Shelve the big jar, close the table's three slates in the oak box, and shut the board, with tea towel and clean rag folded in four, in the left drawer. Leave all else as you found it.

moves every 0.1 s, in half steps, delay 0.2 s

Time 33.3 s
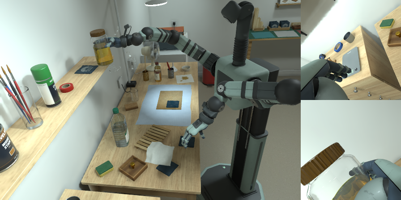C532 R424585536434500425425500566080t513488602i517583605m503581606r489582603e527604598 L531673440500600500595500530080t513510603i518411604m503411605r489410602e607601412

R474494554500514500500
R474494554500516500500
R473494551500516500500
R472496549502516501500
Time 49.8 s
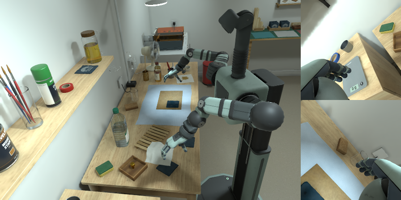C532 R525711642500600499402500520080t513475595i518604595m503604596r490605593e612659618 L508680428500600500599500514080t513510603i518411604m503411605r489410602e577607388

R503540499e500542500 L504542497e500542500
R503538499e500542500 L504540497e500542500
R503538499e500540500 L504540497e500540500
R503538499e500538500 L503538499e500540500
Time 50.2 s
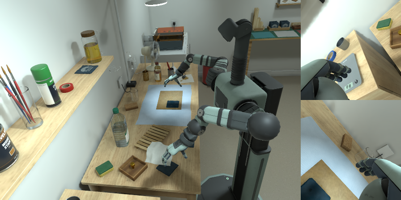C532 R525721642500600499402500520080t513475595i518604595m503604596r490605593e612668618 L508691428500600500599501514080t513510603i518411604m503411605r489410602e577617387

R504538497e500540500 L503538499e500540500
R502530496e500538500 L503532499e504538502
R501516498e499528502 L503518499e506528501
hold
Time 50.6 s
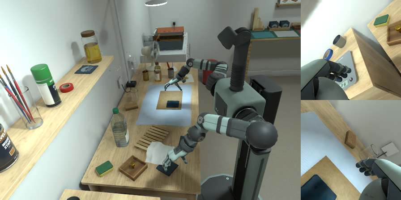C532 R525729642500600499402500520080t513475595i518604595m503604596r490605593e612677618 L508699428500600500599500514080t513510603i518411604m503411605r489410602e577625387

R503498499
hold
hold
hold
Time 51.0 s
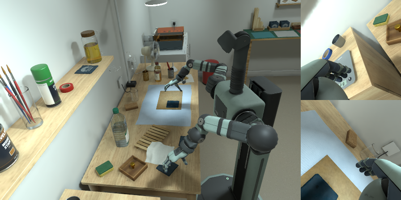C532 R525730642500600499402500520080t513475595i518604595m503604596r490605593e612678618 L508699428499600500599501514080t513510603i518411604m503411605r489410602e577627388

R503504499 L489508508500502500500t500499500i500501500m500501500r500501500
R503510499 L476516522500506500500m500502500r500502500
R500518500 L459526538500510500500t500496501i500502501r500503500
R498522499 L448532548500512500500t500497501i500503501r500501500
R498524499 L442536552500512500500t500496501r500503500
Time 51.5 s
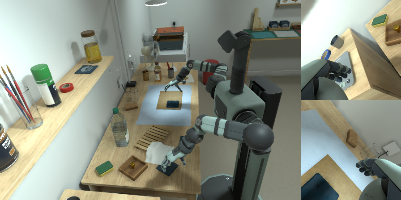C532 R525731642500600500402500520080t513475595i518604595m503604596r490605593e612679618 L504702431500600500599500511080t513509603i518412604m503412605r489411602e570626391

R500524500 L442536552502512501500i500503500m500502500r500502500
R503524499 L444536553502512501500i500501500m500501500r500503500
R503522499 L444534551501512503500t500493501i500503501m500502500r500504500
R500522500 L444536551499514502500t500499500i500501500r500501500
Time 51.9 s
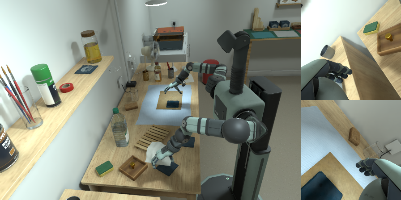C532 R524737642500600499402500520080t513475595i518604595m503604596r490605593e611680618 L491710443500600500600500502078t513505605i518416605m503413605r490414602e555628401

R498524499 L444536553500514500500t500497500i500504500m500505500r500504500
R498524499 L444536553502512501500m500505500
R501524498 L444534553502512501500t500497500i500503500m500505500r500505500
R501522498 L443534550500514500500t500499500i500501500m500501500
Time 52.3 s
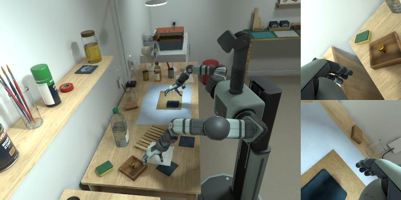C532 R524743642500600499402500520080t513475595i518604595m503604596r490605593e611681618 L478718455500600500600500492072t513502605i518419606m503416605r490418602e542633412

R501522498 L444536551500514500500t500490501i500506501m500503500r500504500e454546549
R500524500 L444536551501512503500t499500500i500500499m500501500r500501500
R500524500 L442534552501512503500t500498499i500503499m500505500r500503500
R501522498 L444534553500512500500t500500499i500502499m500505500
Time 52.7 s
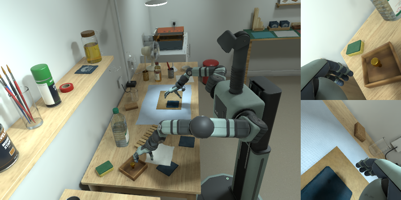C532 R523748642500600499402500520080t513475595i518604595m503604596r490605593e610683618 L465726467501600500598499482063t513497605i518423606m504420605r490422602e533642423

R500522500 L445538549500512500500i500504500m500505500r500504500
R500524500 L454552536t500497500i500504500m500501500
R499522497e491514500 L465564518501504503500t500489500i500508500m500503500r500503500
R499516497502500501500 L476560508t500498500i500502500
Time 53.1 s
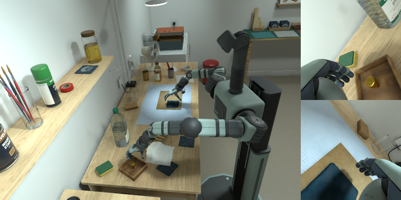C532 R523754643500600499402500520080t513475595i518604595m503604596r490605593e609684618 L453735478501600500596499474058t513496604i517426605m504425605r490425602e526654437

R501512498 L484544501t500494500i500504500m500503500
L494522499t500503500i500498500
hold
hold
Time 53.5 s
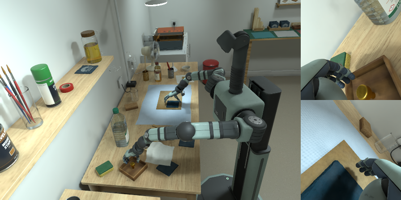C532 R523758643500600500402500520080t513475595i518604595m503604596r490605593e608686618 L447746480500600500596500472049t513490605i517430605m504427605r490427602e524664442

hold
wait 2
R501498498
L504496497
R501498498
